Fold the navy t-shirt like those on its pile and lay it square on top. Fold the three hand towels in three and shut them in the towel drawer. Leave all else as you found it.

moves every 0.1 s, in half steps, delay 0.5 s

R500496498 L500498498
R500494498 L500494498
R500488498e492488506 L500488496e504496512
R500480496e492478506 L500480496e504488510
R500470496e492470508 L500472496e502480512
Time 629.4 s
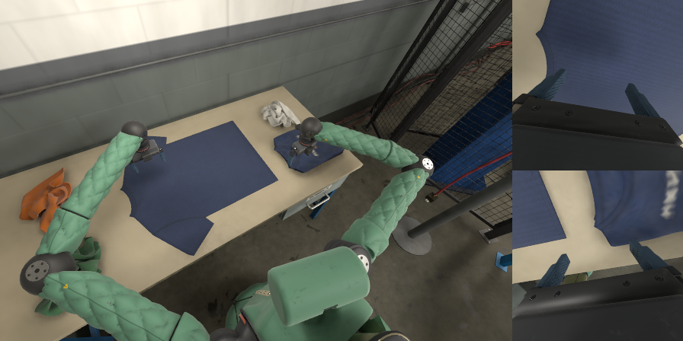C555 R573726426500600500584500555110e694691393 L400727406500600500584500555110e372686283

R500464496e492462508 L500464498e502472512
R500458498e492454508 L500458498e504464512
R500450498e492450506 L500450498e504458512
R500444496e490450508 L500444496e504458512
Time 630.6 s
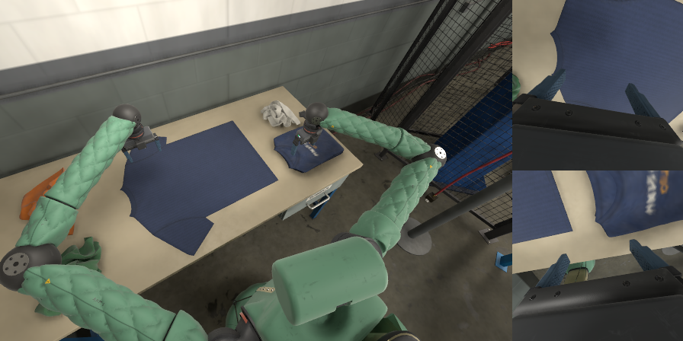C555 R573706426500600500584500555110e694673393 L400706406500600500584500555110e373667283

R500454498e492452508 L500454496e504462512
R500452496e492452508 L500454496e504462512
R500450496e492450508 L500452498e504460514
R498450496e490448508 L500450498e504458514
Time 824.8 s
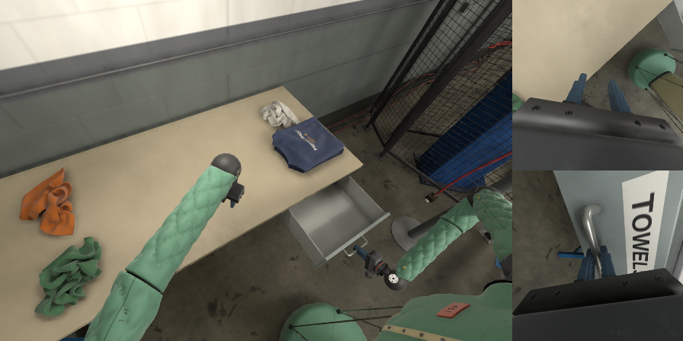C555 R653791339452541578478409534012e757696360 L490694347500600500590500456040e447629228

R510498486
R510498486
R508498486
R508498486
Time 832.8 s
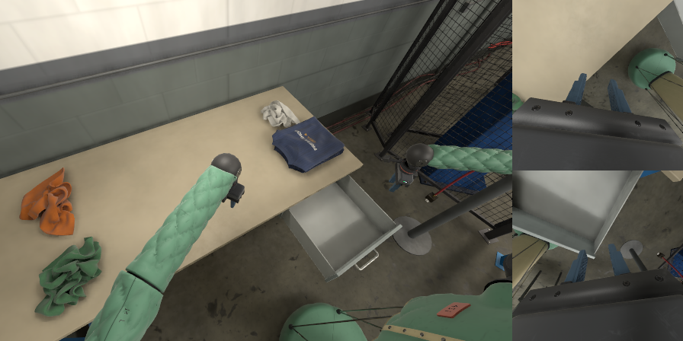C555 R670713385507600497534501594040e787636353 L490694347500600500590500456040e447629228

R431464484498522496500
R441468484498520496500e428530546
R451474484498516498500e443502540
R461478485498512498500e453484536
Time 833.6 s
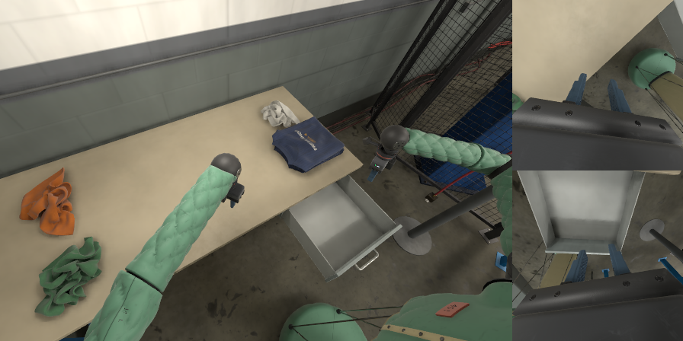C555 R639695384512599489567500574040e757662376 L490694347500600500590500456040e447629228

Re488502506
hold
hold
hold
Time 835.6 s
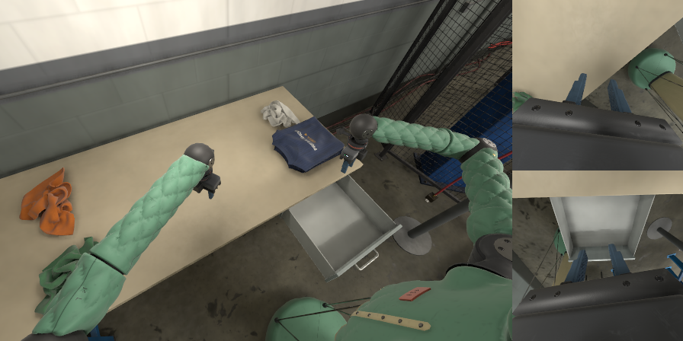C555 R610692391511599488572500569040e728657391 L468694356500600500590500456040e425629237

B535524500
B535524500
B533522500
B532522500
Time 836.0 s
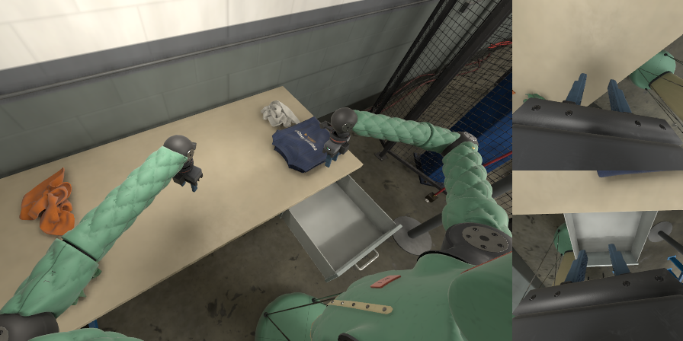C555 R594692397511599488572500569040e712657398 L452694362500600500590500456040e409629244

B530520500
B528519500
B526517500
R502496496 B524516500
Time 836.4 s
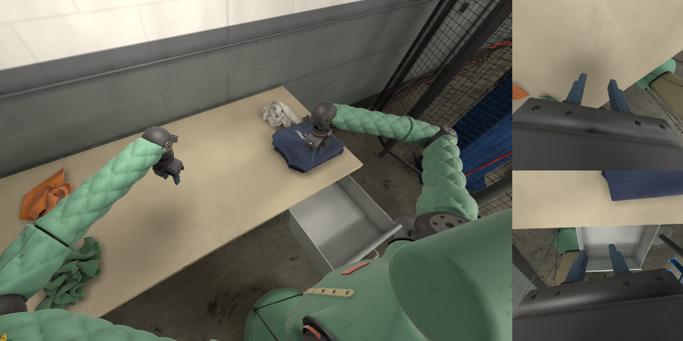C555 R577692404512599488572500569040e696657404 L435694369500600500590500456040e392629250

B521514500
B517512500
B515510500
B511507500
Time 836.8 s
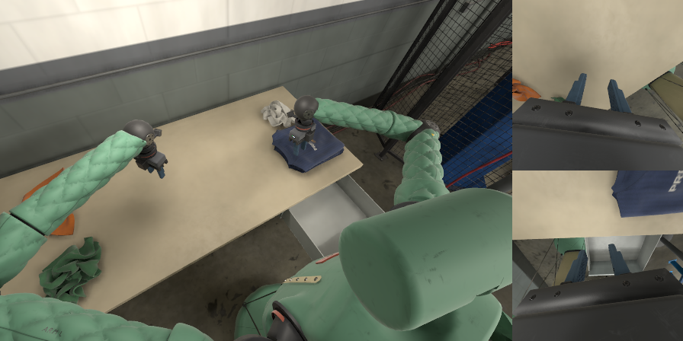C555 R563692410512599488572500569040e681657410 L421695375500600500590500456040e378629256

B507505500
hold
hold
hold
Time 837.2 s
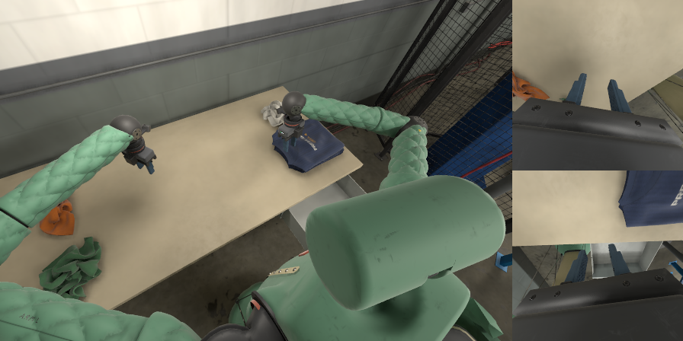C555 R553692414512599488572500569040e671657414 L410695379500600500590500456040e367629260

hold
hold
hold
hold
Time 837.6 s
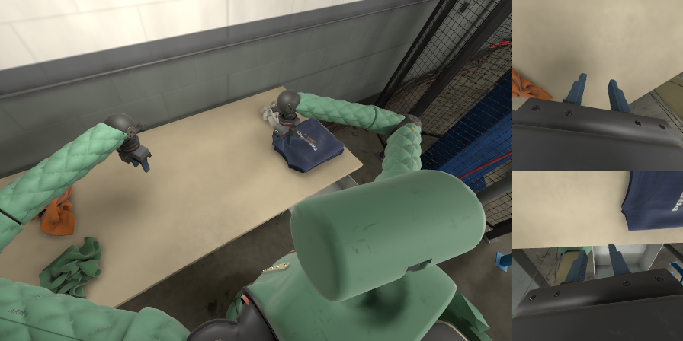C555 R549692416512599488572500569040e668657416 L407695381500600500590500456040e364629262

hold
hold
R502498502
R504500512500500500503
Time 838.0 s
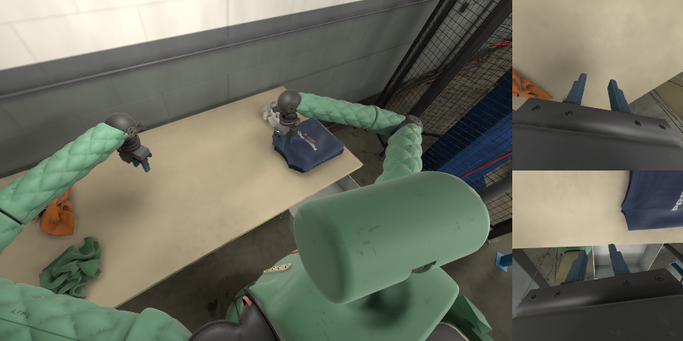C555 R549692416511599488572500569040e667657416 L407694381500600500590500456040e364629262

R509502524502502500500
R511504536502502502505
R516506551502504502500
R522508565504504502503
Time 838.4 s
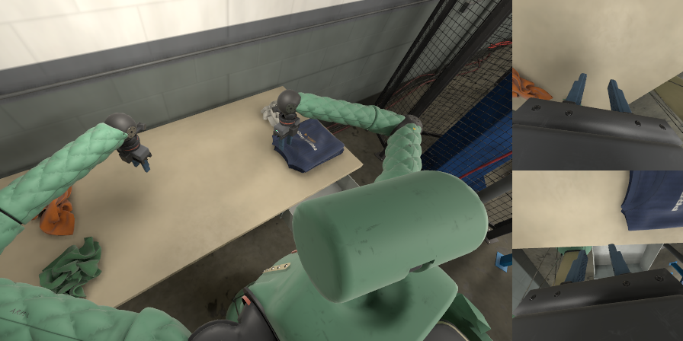C555 R549692416512599488572500569040e667657416 L407694381500600500590500456040e364629262

R525510573504504504500
R527512583504504504504
R529512587506506502500
R527512587506506502503
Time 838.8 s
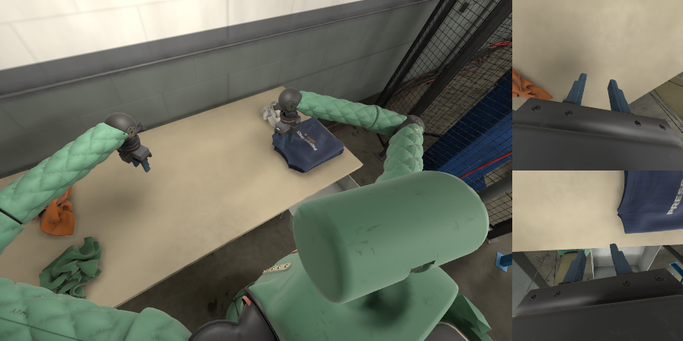C555 R551693421511599488573500569045e669657415 L407694381500600500590500456040e364629262

R527512587506506504500
R527512587506504504504
R529512589506504504500
R529512589506506504503
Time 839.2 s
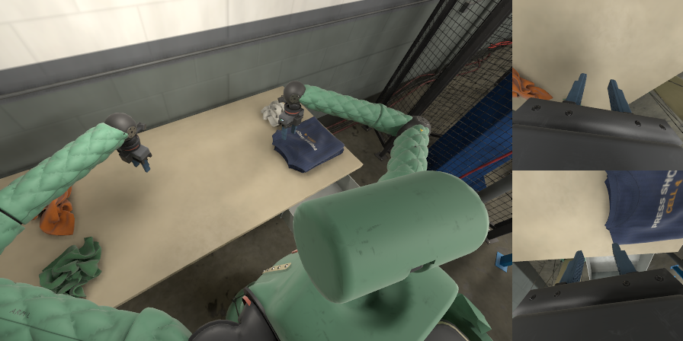C555 R556696437508599490575501566052e673655412 L407694381500600500590500456040e364629262

R529512589506506504500e484502511
R527512587506506502504
R527510587506506502500
R525512585504504504500
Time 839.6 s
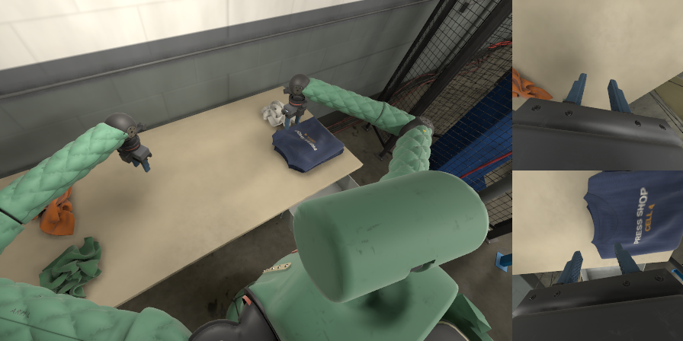C555 R562699457506600493578500563059e675655411 L407694381500600500590500456040e364629262

R525510579504504504500
R522508569506504502504
R518506555506504502500
R513504544
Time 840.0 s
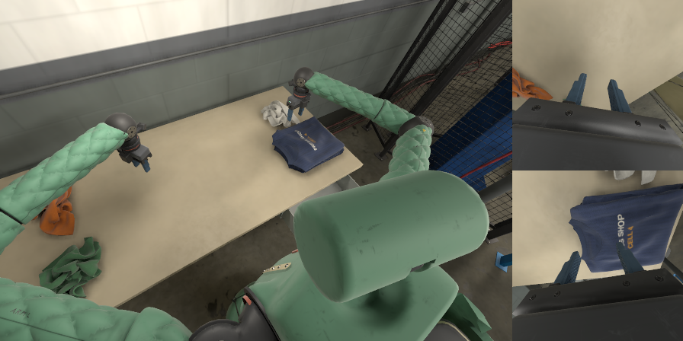C555 R568703477503600496580500560066e674654412 L407694381500600500590500456040e364629262

R507502528502502500500
R503498516
hold
R502496500
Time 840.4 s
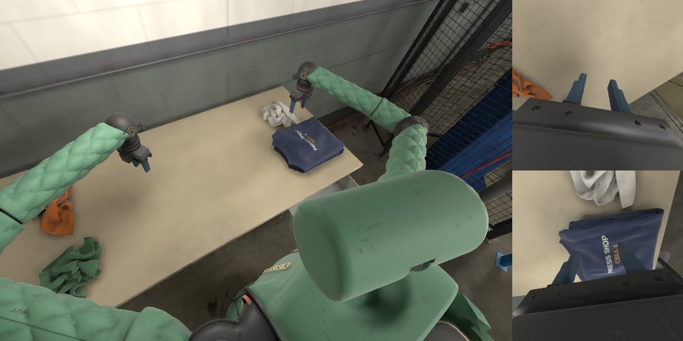C555 R574706494501600498582500557070e671656414 L407694381500600500590500456040e364629262

hold
hold
hold
hold
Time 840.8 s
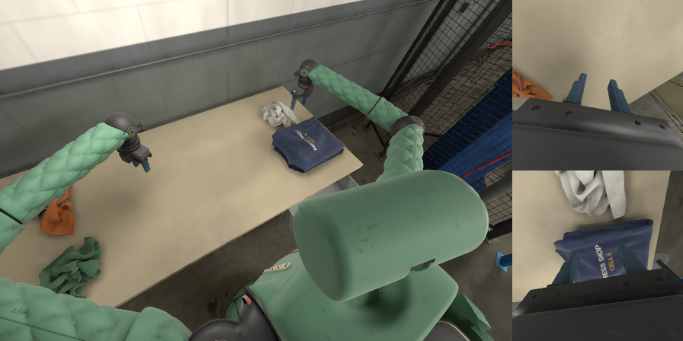C555 R576707501500600499583500556070e669657415 L407694381500600500590500456040e364629262

R498496496
R498494496
hold
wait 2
R502500500
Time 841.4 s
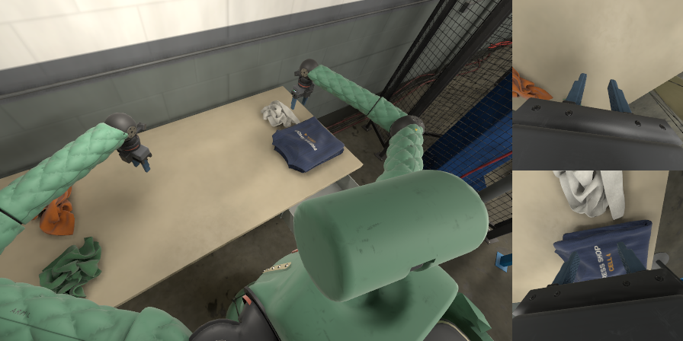C555 R576707502500600500583500556070e669657415 L407694381500600500590500456040e364629262

R504508502502500500496
R506518506
R510526512500500500492
R515538518
R517544521500500502487
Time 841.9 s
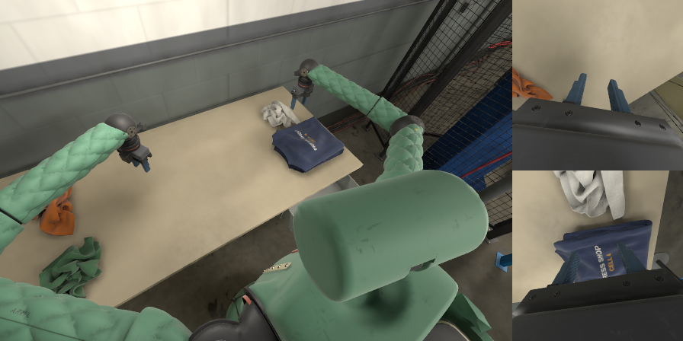C555 R576707502500600500583500556070e669657415 L407694381500600500590500456040e364629262

R517548523
R519550523502500500496e474520511
R517550521e472518513
R517548523502500500495
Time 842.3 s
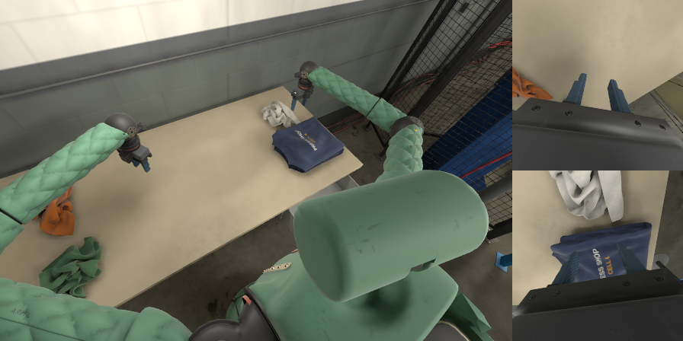C555 R577711504500600500583500556070e669658415 L407694381500600500590500456040e364629262

R519548523
R519548523500500500497
R517542519
R510532514
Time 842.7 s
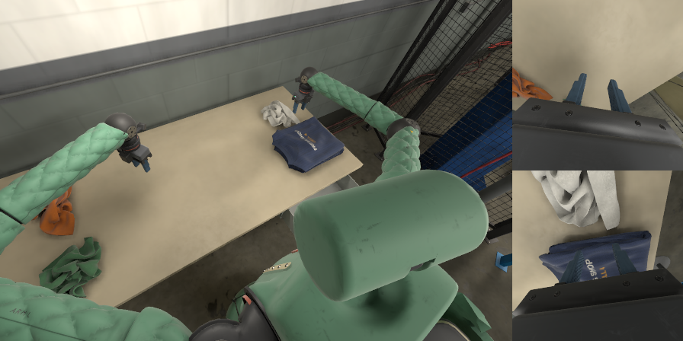C555 R581721509500600500583501556053e667661415 L407694381500600500590500456040e364629262

R508520508
R506508504
hold
R500498498
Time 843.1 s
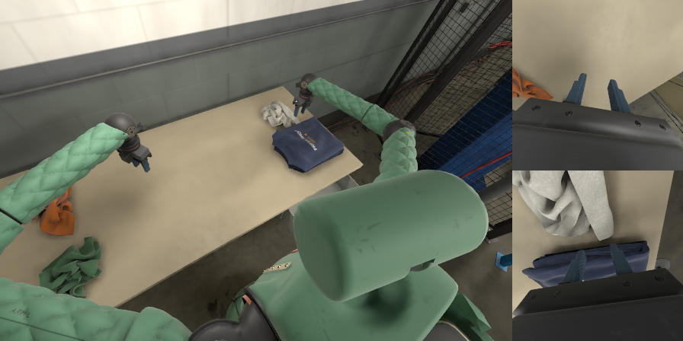C555 R585733515500600500583500556045e665665416 L407694381500600500590500456040e364629262

hold
hold
R500500498
R498506498
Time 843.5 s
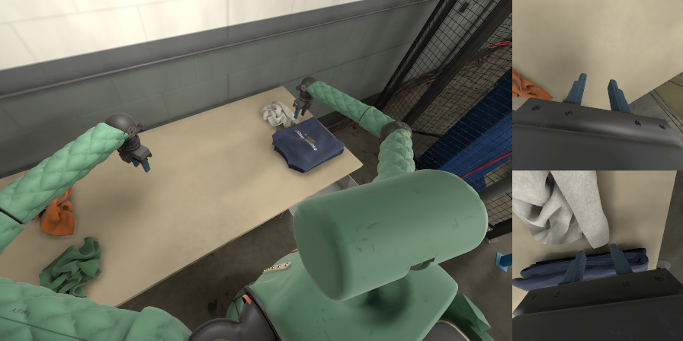C555 R587739518500600500583500556045e663667416 L407694381500600500590500456040e364629262

R498518498
R498528498
R498532500
R498534500
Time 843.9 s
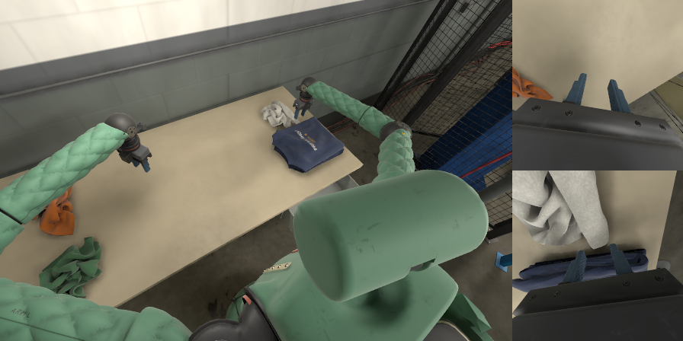C555 R587740518500600500583500556045e663667416 L407694381500600500590500456040e364629262

R498532498
R500528498
R500520498
R500512498502500500497
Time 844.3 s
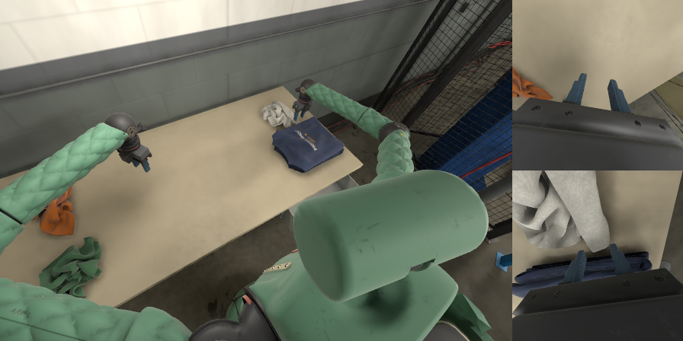C555 R587744518500600500583500556045e662669416 L407694381500600500590500456040e364629262

R500504498502500500509
hold
hold
hold
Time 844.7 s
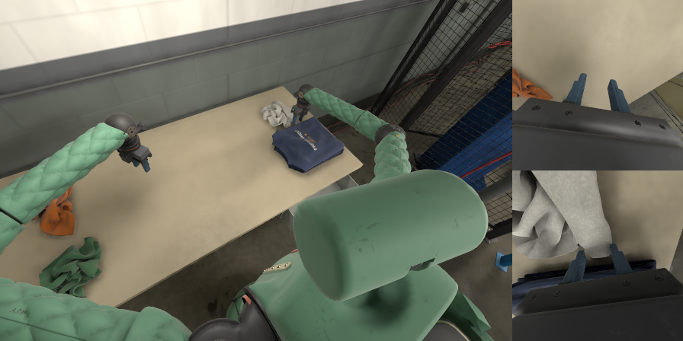C555 R587752519500600500583500556045e660672416 L407694381500600500590500456040e364629262

hold
hold
R498496498
R498500498
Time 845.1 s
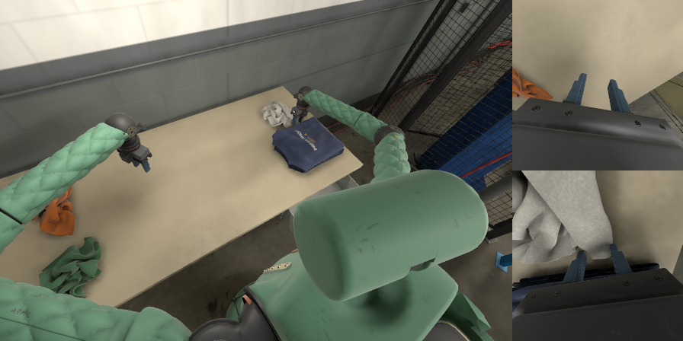C555 R587754519500600500583500556044e659673416 L407694381500600500590500456040e364629262

R500502496
R500502496
R500500498
R500500498
R500500498
R500502496
hold
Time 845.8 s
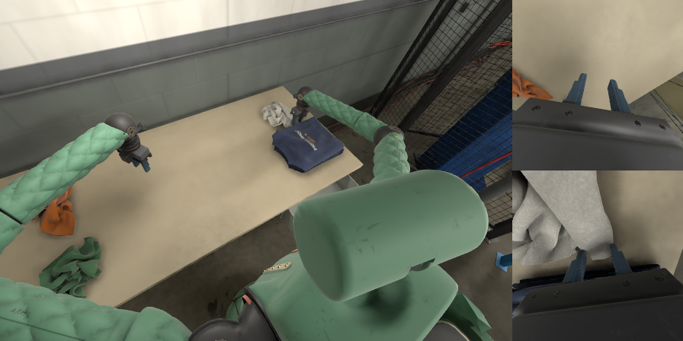C555 R587755519500600500583500556044e659673416 L407694381500600500590500456040e364629262

hold
hold
R500500498500500500492
hold
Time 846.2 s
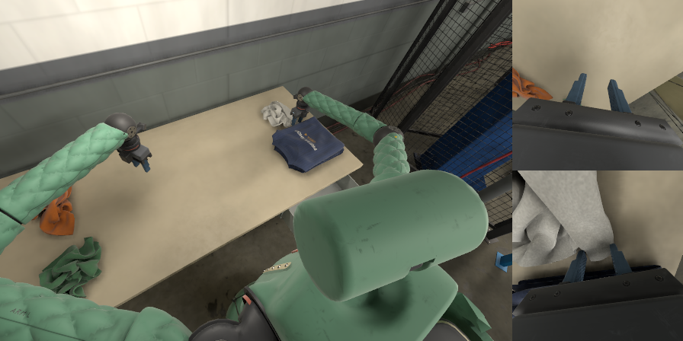C555 R587755519500600501583500556044e659674416 L407694381500600500590500456040e364629262

hold
R500500496
R500500496498500500493
hold
R500502496500500500492
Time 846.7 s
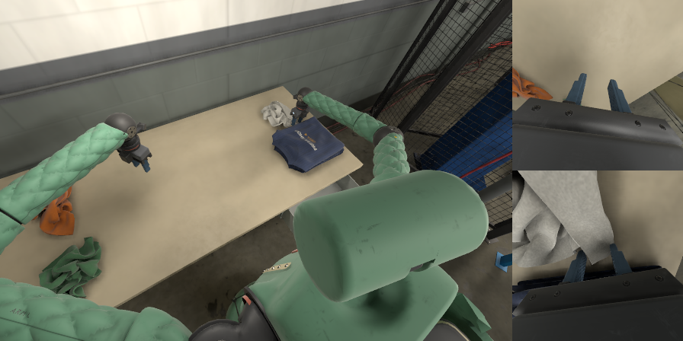C555 R587756519500600501583500556040e659674416 L407694381500600500590500456040e364629262

hold
R500500496500500500493
hold
R500500496498500500493
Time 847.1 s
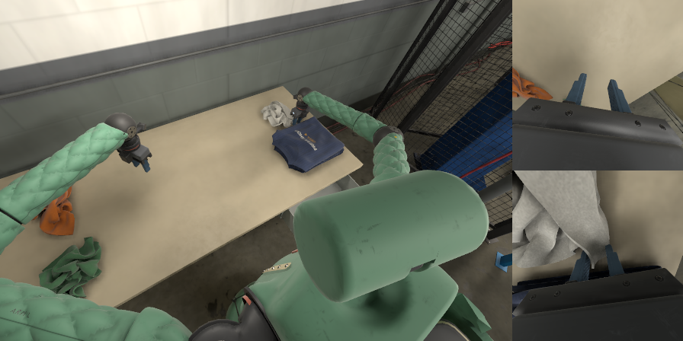C555 R587756519500600501583500556029e659674416 L407694381500600500590500456040e364629262

R500500496498500500493
hold
hold
hold
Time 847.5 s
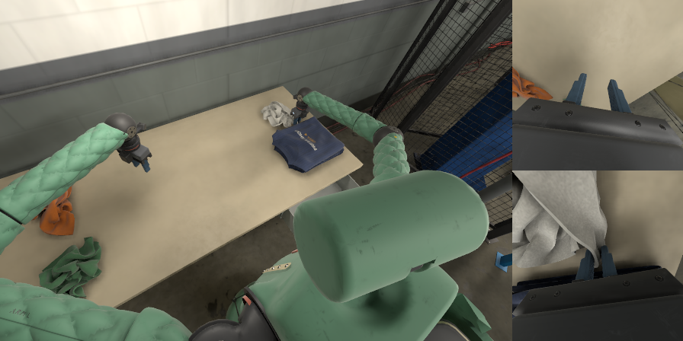C555 R587756519500600501583499556015e659674416 L407694381500600500590500456040e364629262

hold
hold
hold
hold
R500502496
hold
R500500496
hold
hold
hold
hold
hold
hold
R500502496
hold
R500500496
hold
hold
hold
hold
hold
hold
R500502496
hold
hold
R500500496
hold
hold
hold
hold
R500502496
hold
R500500496
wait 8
R500502496
hold
hold
R500500496
hold
hold
hold
R500502496
hold
hold
R498498498
R496494498 L500498496500500500503
R494486500500502502500 L500496496502502500500
R492474502 L498494496502502498505
R488464504500502500495 L498492494502504498500
R482456505500504500500 L498490494504504498504
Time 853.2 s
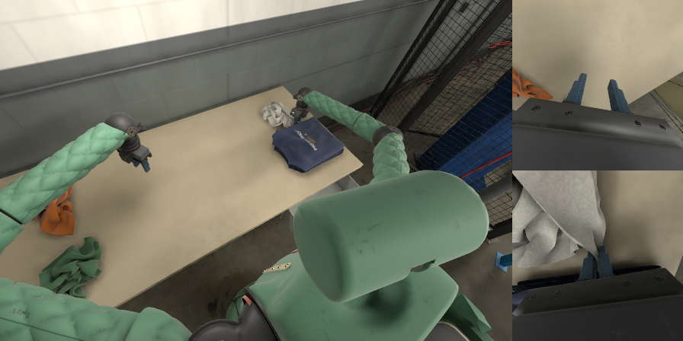C555 R587756519500600500583500556007e658674416 L407694381500600500590500456040e364629262

R478450503500504500500 L498490492504504498500
R474442505500504500500 L498490492504506498505
R468434505500506500500 L498488492506506498500
R466432501500506500500 L498486492506506496505
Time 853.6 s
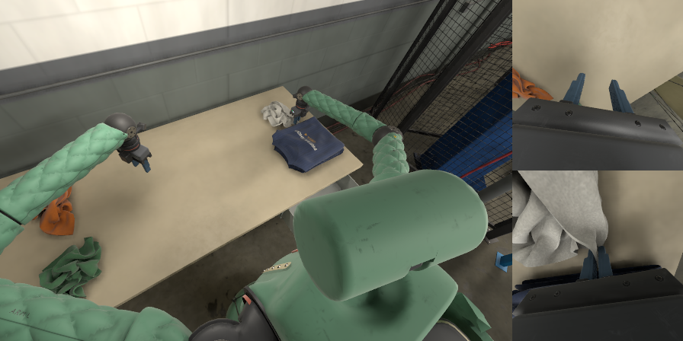C555 R586754519499600500583500555006e658674417 L407694381500600501589500455045e363629261

R464428495500506500500 L498486492506508496500
R462426491500508500500e469484519 L496484490506508496500
R459428485500512500500 L496484490506508496500
R461432479500516500500 L496484490506508496500
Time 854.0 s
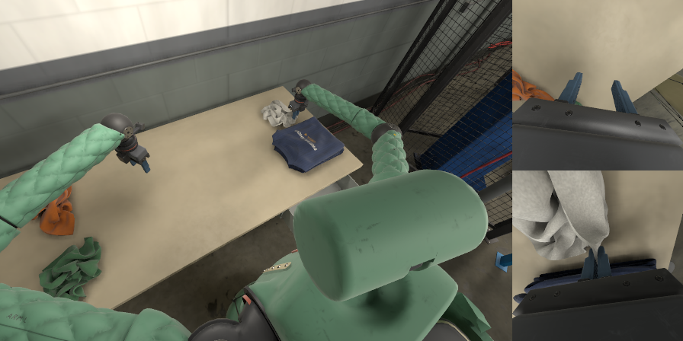C555 R581744521500600500585500553003e656671418 L406693380502600503588500452054e363629259

R455432476500518500500 L498484488506508496500
R453436472500518500500 L498484486506506496500
R449436468500518500500 L498484486508506496500
R447436466498518500500 L498484488508508496500
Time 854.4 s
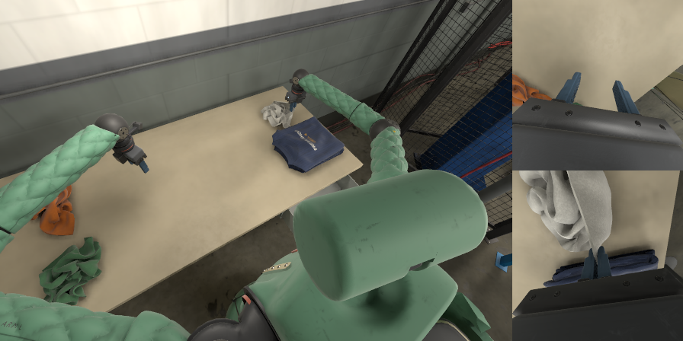C555 R574730521500600500587500549003e653668421 L406690379505600507585500447059e362629254

R443440464498518500500 L496482488506508494500
R439440462500518500500e459490519 L496482486506506494500
R439442460500518500500 L498482486506506496500
R439440458500518500500 L500484486508508496500
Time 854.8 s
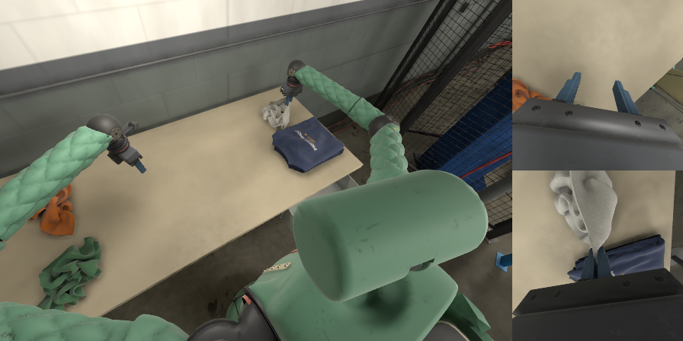C555 R564716516500600501593500538003e651665423 L405687377508599511582500443059e362629250

R437440458500520502500 L500482486508508496500
R439444458500518500500 L500484486506506494500
R438444456498518502500 L500482488506506494500
R440444454496518502500 L500484488506508496500
